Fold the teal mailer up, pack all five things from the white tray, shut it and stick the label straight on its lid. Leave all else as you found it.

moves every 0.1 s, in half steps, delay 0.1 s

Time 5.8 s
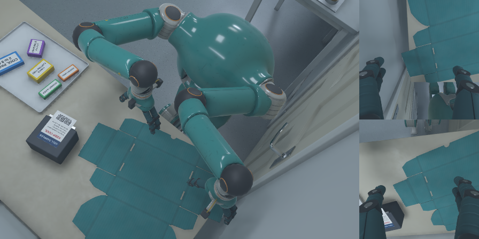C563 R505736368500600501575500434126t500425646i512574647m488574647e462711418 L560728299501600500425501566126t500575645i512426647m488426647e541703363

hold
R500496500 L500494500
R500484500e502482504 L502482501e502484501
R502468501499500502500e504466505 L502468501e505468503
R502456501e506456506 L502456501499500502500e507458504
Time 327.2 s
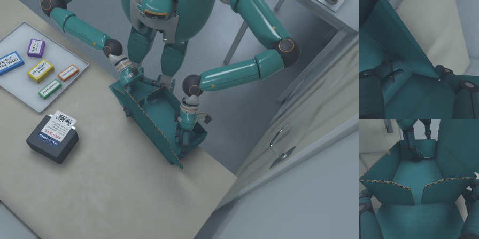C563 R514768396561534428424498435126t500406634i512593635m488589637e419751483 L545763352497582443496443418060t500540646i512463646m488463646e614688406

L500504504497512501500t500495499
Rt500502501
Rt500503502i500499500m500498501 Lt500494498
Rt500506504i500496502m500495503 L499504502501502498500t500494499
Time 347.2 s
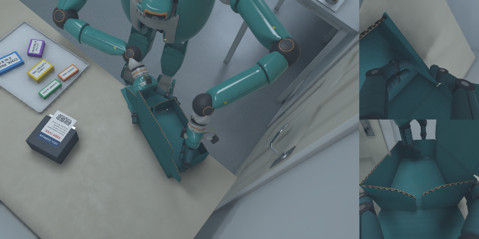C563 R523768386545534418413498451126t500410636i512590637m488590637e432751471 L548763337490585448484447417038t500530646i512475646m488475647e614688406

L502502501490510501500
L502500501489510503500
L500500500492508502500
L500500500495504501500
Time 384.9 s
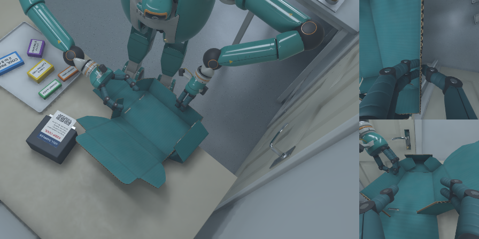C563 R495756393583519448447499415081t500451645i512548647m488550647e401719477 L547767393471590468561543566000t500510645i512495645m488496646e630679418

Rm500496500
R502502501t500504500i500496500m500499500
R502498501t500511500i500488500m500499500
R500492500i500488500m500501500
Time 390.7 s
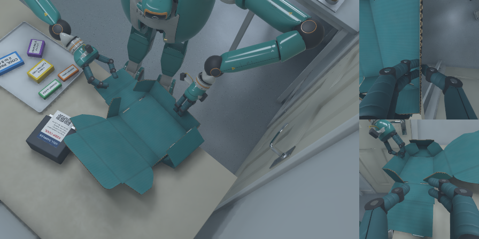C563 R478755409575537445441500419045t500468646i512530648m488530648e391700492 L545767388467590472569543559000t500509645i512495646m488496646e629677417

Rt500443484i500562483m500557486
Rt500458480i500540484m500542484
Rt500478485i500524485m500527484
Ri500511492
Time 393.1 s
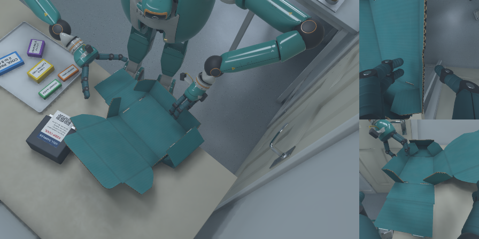C563 R478755409575537445441500419126t500398625i512602629m488601629e390700492 L546766388467590472569543559059t500539645i512463646m488463646e629677418

L517452515
L515450514501502498500
R501508498502500501500 L504456505501510494500
R501520494 L489468491499520490500
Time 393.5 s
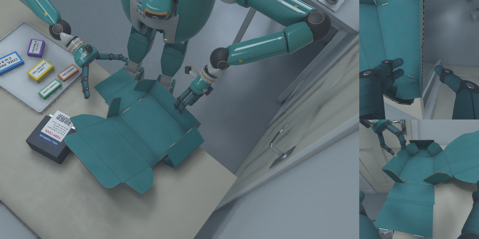C563 R478755409575537445441500419126t500398625i512602629m488601629e391700492 L549756391468591472570542558059t500539645i512463646m488463646e634672424

R499528490501498503500 L472480476499532483500
R499528490501496503500 L459486463500544477500
R499526490502498504500 L452488456500548474500e425482447
R501528491503498502500 L449488457498550473500
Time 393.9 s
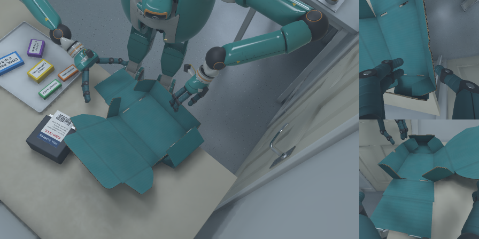C563 R478761407575539447442500418126t500398625i512602629m488601629e392702488 L542752385474595480588531536059t500539645i512462646m488463646e622669415

R501528491502498501500 L451488458497552475500
R501528491501498503500 L451488458497552475500
R501530491502498504500 L454500460498546476500
R501528491 L459518463499540478500
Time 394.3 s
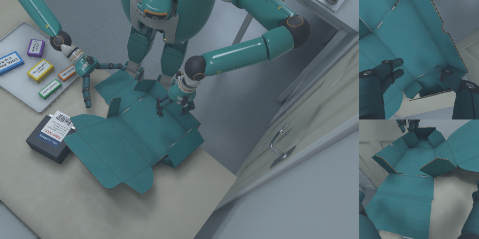C563 R478767406575541449444500417126t500398625i512602629m488601629e394705485 L532750376487598486599513499059t500539645i512462646m488463646e604669406

R501520494502498501500 L473546472498528485500
R499510497 L487570483497514493500e462530482
L497584489e476536485
L500588493e481544486
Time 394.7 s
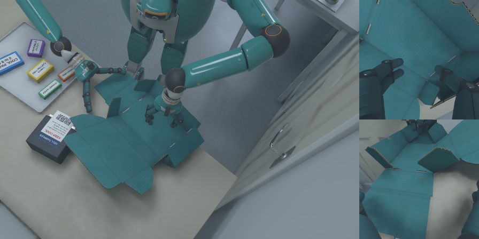C563 R478771404575542450444500417126t500398625i512602629m488601629e395706483 L527761370495599487598503481059t500539645i512462646m488463646e594675401

L500570496500500500500
L501540498
L500520500
L499518502i500500501
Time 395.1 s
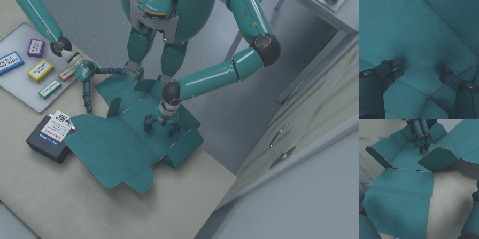C563 R478771404575542450444500417126t500398625i512602629m488601629e395706483 L527774370495599487598503481059t500539645i512462646m488463646e592681399

L502520501t500500501
Lt500499501
hold
Lt500498501
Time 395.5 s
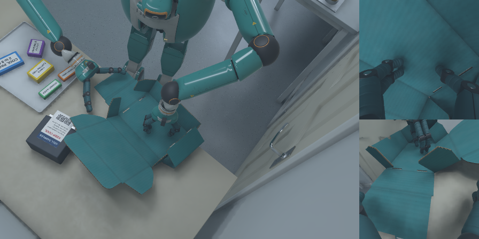C563 R478771405575542450444500417126t500398625i512602629m488601629e395707483 L527774370495599487598502481060t500540645i512463646m488463646e592681399

hold
Li500499501
Lt500498502
R499496495
hold
R500498496 Lt500498501
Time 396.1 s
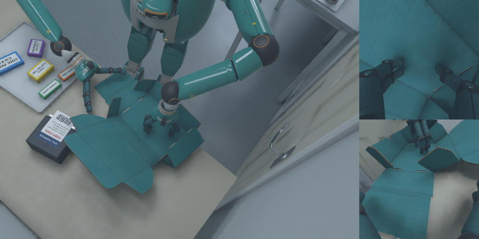C563 R478771404575542450444500417126t500398625i512602629m488601629e395706483 L527774370496599487598502481060t500539646i512462647m488463646e592681399

hold
hold
R515504483498500496500
R529510468495500492500
R534510460495502492500
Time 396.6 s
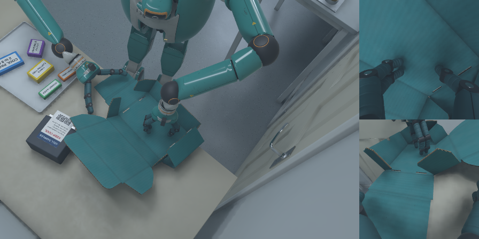C563 R482772401577539449445500417126t500398625i512602629m488601629e397710481 L527774370496599487598502481060t500539646i512462647m488463646e592681399

R534506460494502494500 Lt500497500
R535504463496500495500
R534502464498500496500
R534500467
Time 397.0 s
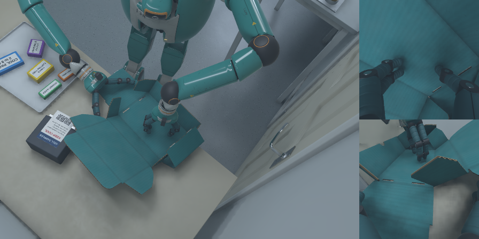C563 R489773393578535448444500417126t500398625i512602629m488601629e402717475 L527774370496599487598502481060t500539646i512462647m488463646e592681399

R533500473
R530496490
R527494509
R527492521
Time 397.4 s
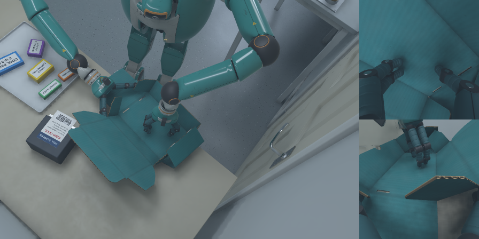C563 R496772392578535448444500417126t500398626i512603628m488601629e405718471 L527774370496599487598502481060t500539646i512462647m488463646e592681399

R527490521501500503500
R525494520499500506500
R522498521495502509500i500498501
R521502515492506509500
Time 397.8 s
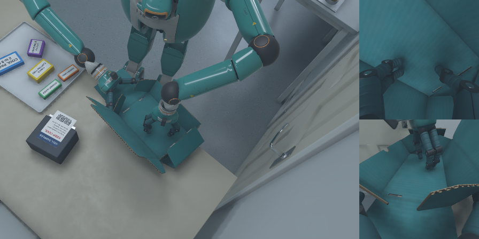C563 R501770397576537446443497418126t500398626i512603628m488601629e405719473 L527774370496599487598502481060t500539646i512462647m488463646e592681399

R517500506491510506500i500498501
R514498499493514503500
R514496497497518501500
R512490496499518497500i500502498e510534511 Li500500501
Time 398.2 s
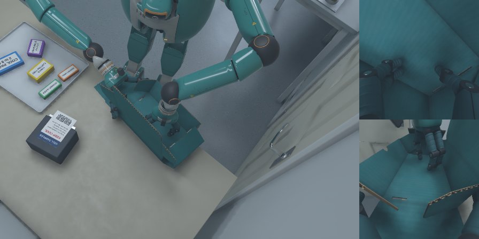C563 R504770397568536437435492425126t500398626i512600630m488601629e406728476 L527774370496599487598502481060t500539646i512462647m488463646e592681399

R509488494502518497500
R504492493i500503498
R500496496500504500500i500504497
Li500501500
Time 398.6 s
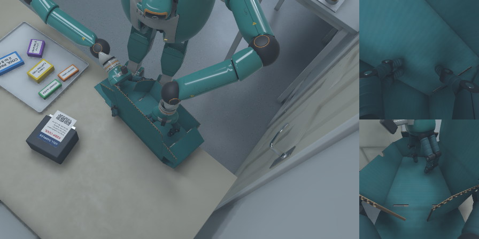C563 R505768397564536432429493430126t500397625i512603628m488601629e407731477 L527774370495599487598502481060t500539646i512462647m488463646e592681399

hold
hold
Rt500501501
Ri500499501m500494504
R499502497501502498500 L502520501t500497500
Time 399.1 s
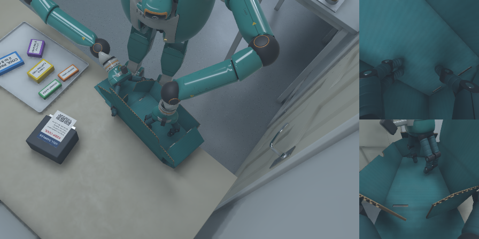C563 R505768396564536432429493430126t500397625i512604627m488600630e407731477 L527774370496599487598502481060t500539646i512462646m488463646e592681399

R498502496502502497500t500501500
R498500496502502497500m500495502 Li500501501
R495500497m500495502
R495500497501504498500m500495503
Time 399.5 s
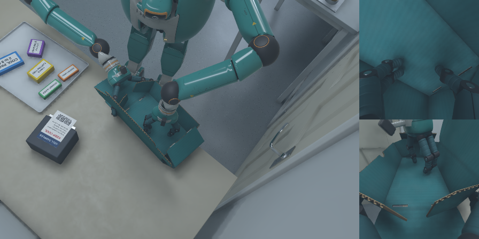C563 R504768396563535431428495431126t500399626i512604627m488593634e407732478 L527774370495599487598502481060t500539645i512462646m488463646e592681399

R495500497502504497500t500505504i500494504m500498501
R497500498502502497500t500512509i500489508m500493505
R497500498502502497500t500520513i500485511m500486508
R497500498i500488508
